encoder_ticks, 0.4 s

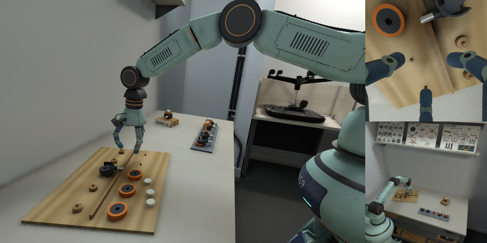R joints 2 61 58 0 53 35, 664 -25 95, 5 0 -100, 80 -60 4, 60, tips 0 -38 147, 33 19 146, -33 19 147. Torso joints 307. Base. Camera 341 527 391, 23 -93 -29, -96 -26 9
2071,2742,2705,2050,2649,2446,60,0,-38,147,33,19,146,-33,19,147,307,0,0,2048

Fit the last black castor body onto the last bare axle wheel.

2005,2847,2481,2043,2760,2489,60,0,-38,147,33,19,146,-33,19,147,307,0,0,2048
